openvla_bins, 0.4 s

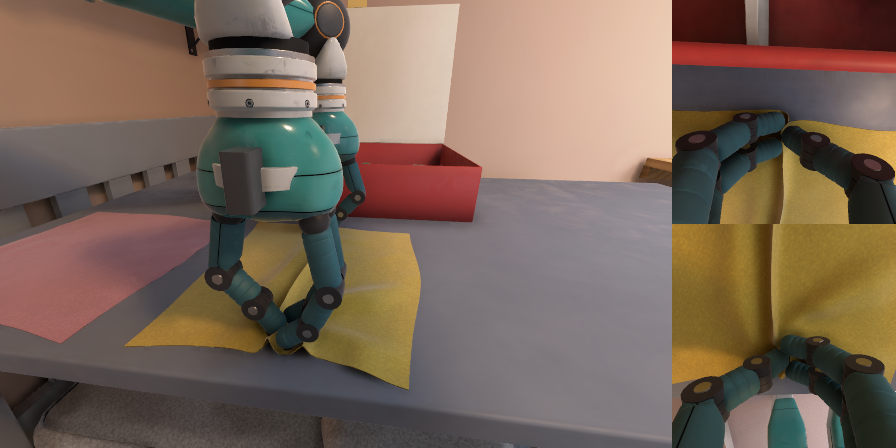R -42 73 225, -1 93 37, 99 6 -13, 0, tips 0 -5 143, 12 5 144, -12 7 145. L -12 -3 419, 4 93 37, 99 2 -14, 0, tips 0 7 141, 12 -8 143, -12 -8 143. Base. Head 8 22. Camera 967, 0 -93 -37

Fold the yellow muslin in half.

128 128 128 128 128 128 0 128 128 128 128 128 128 128 128 128 128 129 128 128 128 128 23 128 132 129 128 124 129 128 125 129 128 128 128 128 128
